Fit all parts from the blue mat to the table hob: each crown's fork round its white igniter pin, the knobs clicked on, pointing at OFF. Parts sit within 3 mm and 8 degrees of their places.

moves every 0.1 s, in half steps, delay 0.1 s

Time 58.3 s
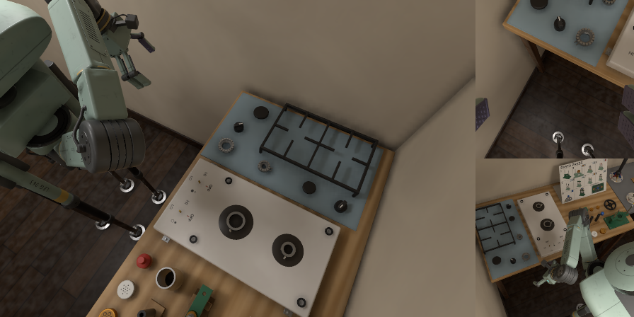C562 R432636393545589500497502400120e437604312

hold
B500502500
B499508500
B499516500
B499524500
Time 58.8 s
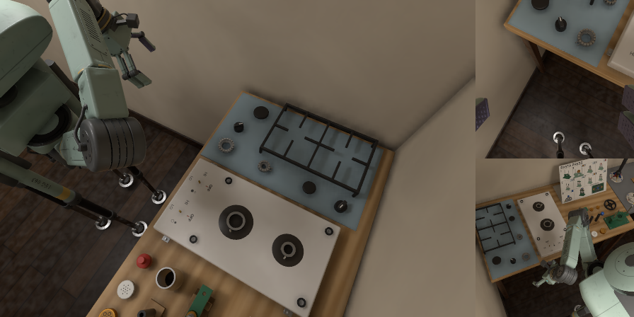C562 R432636395545589500497502400120e437604313

B498531500
B498536500
B497539500
B498539500
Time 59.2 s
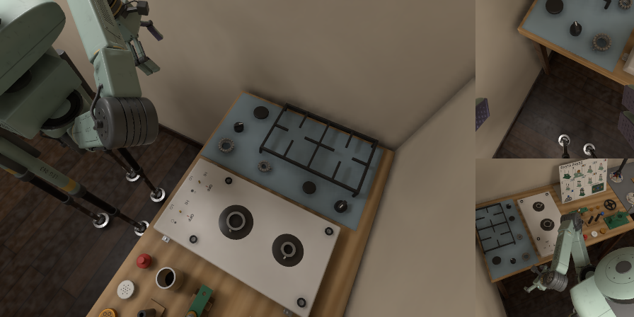C562 R436636406545589500497502400120e441604325

B498537500
B498535500
B498531500
B498524500
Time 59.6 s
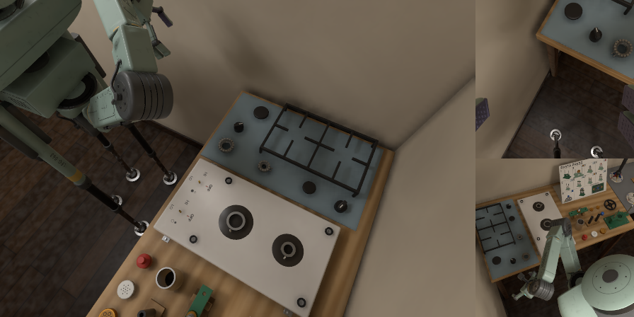C562 R442636421545589500497502400120e447604340

B499517500
B499509500
hold
hold
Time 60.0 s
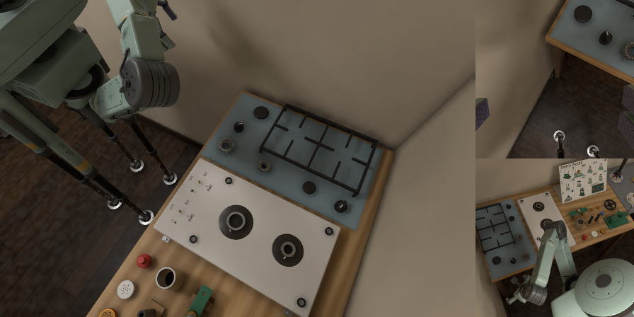C562 R445636429545589500497501400120e449604348

hold
hold
hold
hold
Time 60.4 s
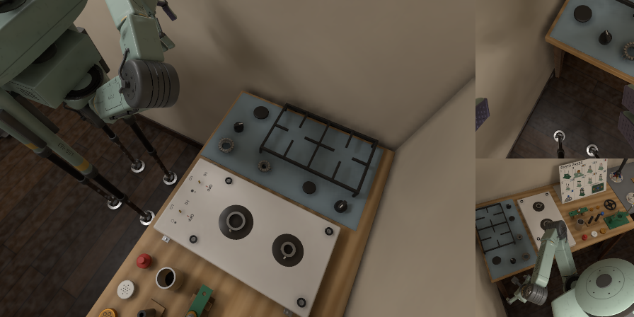C562 R444636429545589500497502400120e449604347

hold
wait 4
R512496485500500500460
R524492468499498498460
R541492449499498498460
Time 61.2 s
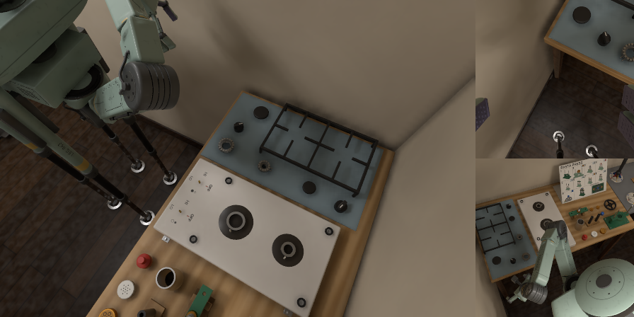C562 R446635427545589500497502400118e449604346

R552496437499496498460e490544431
R561498427501494497460e458534409
R566498419500494494463e440532398
R567498416500494494500e434534407
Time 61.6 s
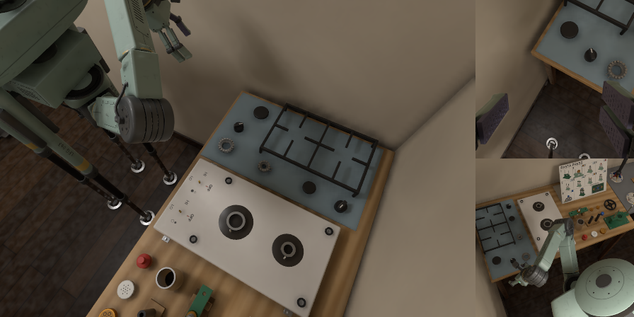C562 R458634413547588502501502400086e446613332

R569500415500492494500e431536416
R571500415500492494500e430534423
R569500415500492494500e428528435
R569500415498492494500e445538448
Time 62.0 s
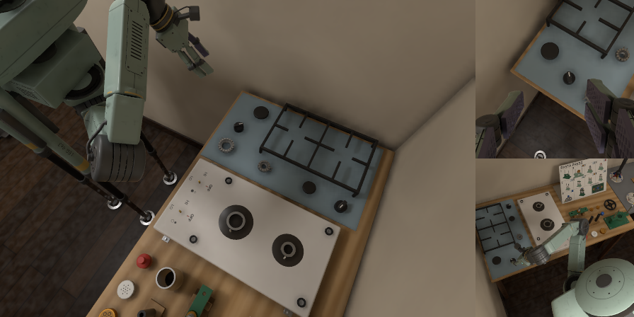C562 R472634395550587505507502400063e432620313

R569500415500492494500e448536457
R571500415500494494500e450532463
R569498415500494494500
R569498415500492494500
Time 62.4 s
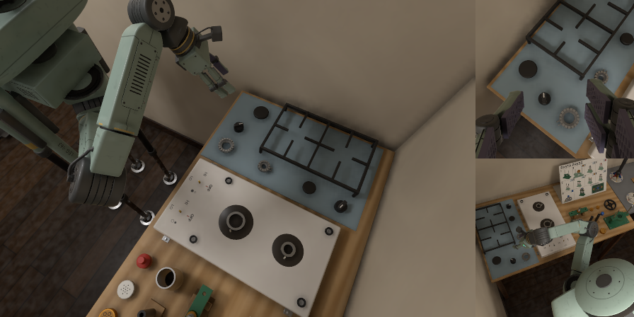C562 R487634377553585508512501401063e420627303

R570502417500492494500
R570510417500492494500
R566522423500494494500
R555550435500494494500
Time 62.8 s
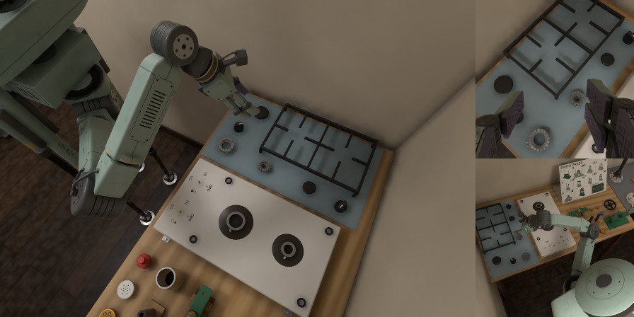C562 R501635359555582511519501402063e418637299

R541578453500494494500
R529598468500492494500
R522604477500492494500e480590486
R514606486500492494500
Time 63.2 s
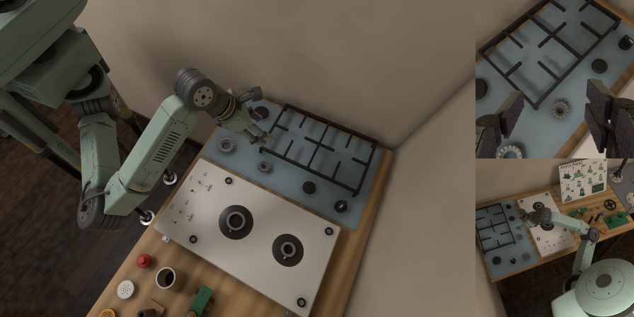C562 R509652349558580515524500403063e415651295

R509606490502492495500
R506602494502494495500
R504596494501494496500
R501582497
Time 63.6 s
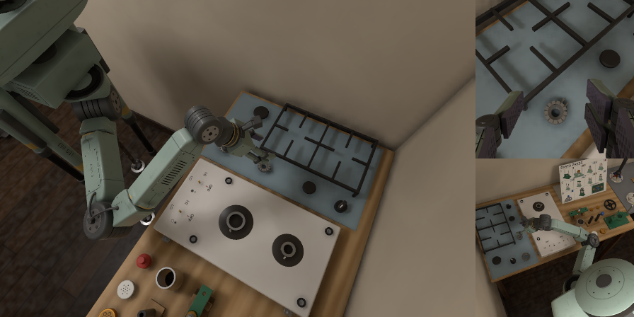C562 R512674347560577519529500404063e409670294

R500572500499496498500
R500556500e486546507
R500542500502498499500
R499526498
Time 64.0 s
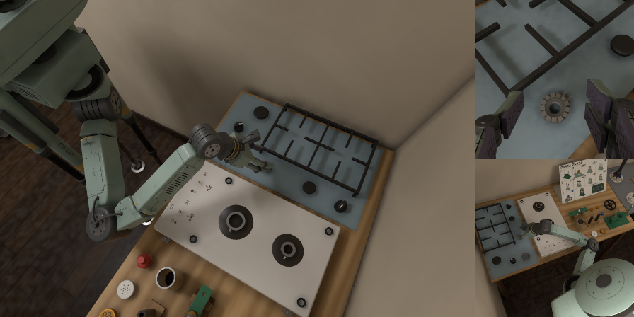C562 R512688347561577520532500405063e404682295

R499514498
R500506500
hold
hold
